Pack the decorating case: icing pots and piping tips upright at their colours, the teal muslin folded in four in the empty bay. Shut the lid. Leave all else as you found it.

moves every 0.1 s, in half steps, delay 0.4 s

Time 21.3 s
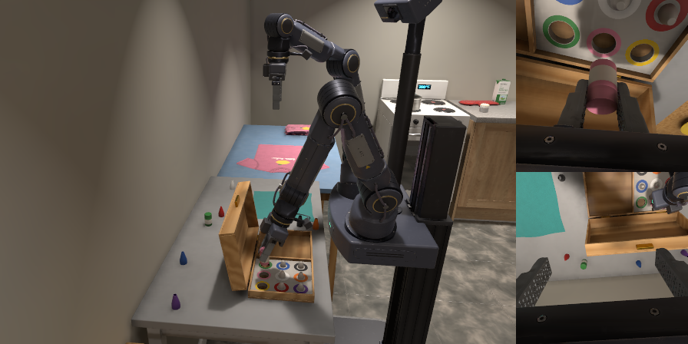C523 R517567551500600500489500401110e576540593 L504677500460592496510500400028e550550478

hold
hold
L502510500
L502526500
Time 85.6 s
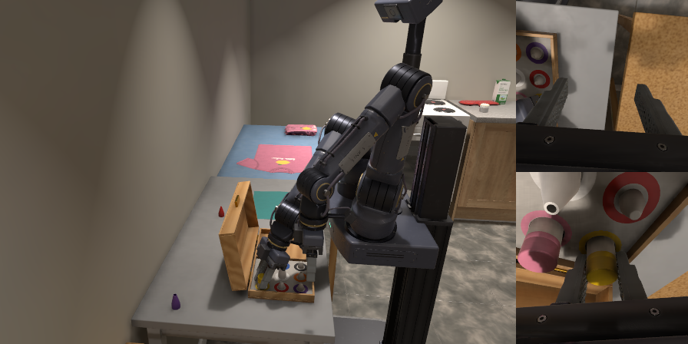C523 R503689486463591484540500408028e567584537 L534648451501600500489500401070e588539478

R502494502
R502472502
R502444502
R502418502 L504498502
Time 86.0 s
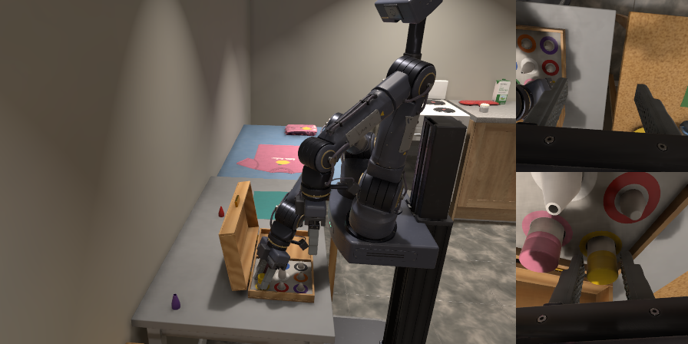C523 R503689486463591484540500408037e567584537 L534630451501600500488500401070e594536488

R502400502
R502382500
R502370502
R500366504
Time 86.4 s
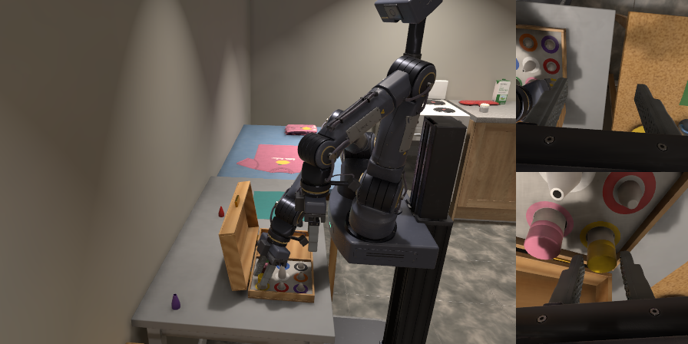C523 R503684486463591484540500408037e568580538 L534629451501600500488500401070e594536488

R496364512502500500507
R491376534
R482392561502502498500
R470424593502506492500
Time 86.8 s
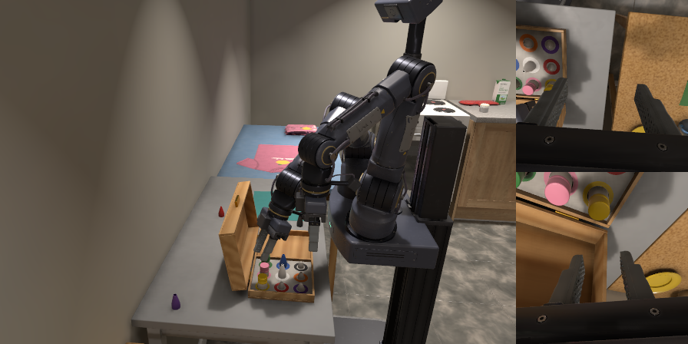C523 R503661486463591484540500408037e571568545 L534629451501600500488500401070e594536488

R463460615504510486500
R459490625504510484500
R459508627504508486500
R461518625504508488500
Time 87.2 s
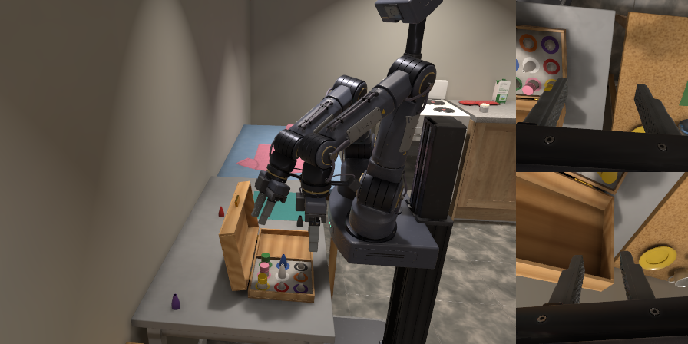C523 R500634492463592485539500408043e574556556 L534629451501600500488500401070e594536488

R461520625506508488500
R461520625506508488500e469498545
R459520627504508488500e467502545 L502498502
R459520629504508488500
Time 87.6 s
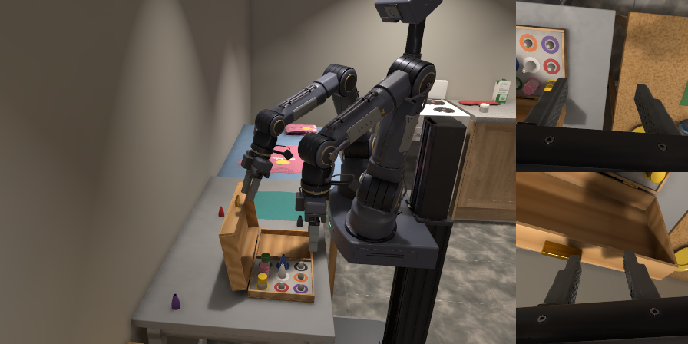C523 R492630518472595488534498406044e567550571 L534629451501600500488500401070e594536488

R459518627504508488500
R459518629506508488500
R461518627504508488500
R459522627504508488500
